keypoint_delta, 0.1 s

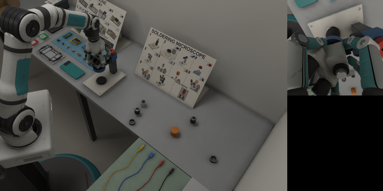R -231 988 1018, 3 100 0, 92 -3 -38, 61, tips 0 -40 144, 33 -9 145, 21 27 145, -24 32 144, -41 -13 146. Base. Camera 1930, 1 79 62, 100 -2 0

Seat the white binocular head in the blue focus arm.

R500504500513500493486501504t500520492i469491486m473488486r516474489l539513479 B500500500
